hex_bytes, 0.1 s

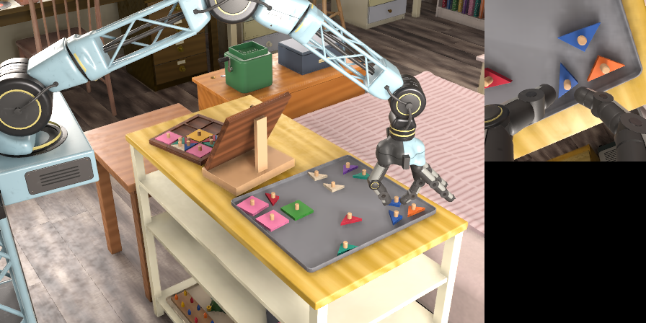R 352 914 1343, 0 100 0, 100 0 2, 21, tips 0 -23 175, 30 126 156, 0 21 178, -30 126 156. Base. Camera 983, -2 51 86, 100 4 0

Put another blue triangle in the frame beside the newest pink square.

7F7803810800800800DBF800800800800800800800800800800800800800800800
